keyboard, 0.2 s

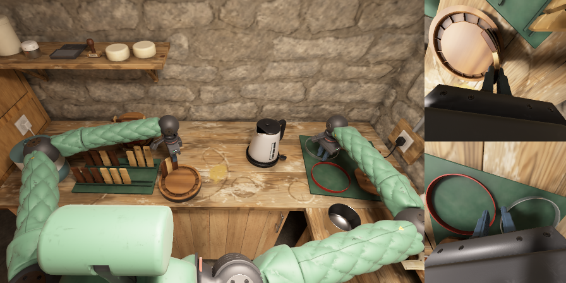R 557 891 803, 0 100 0, -36 0 93, 26. L -185 853 757, -1 100 0, -39 0 92, 8. Base. Camera 1873, 0 70 71, 100 0 0

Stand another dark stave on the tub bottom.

L> f1 x8
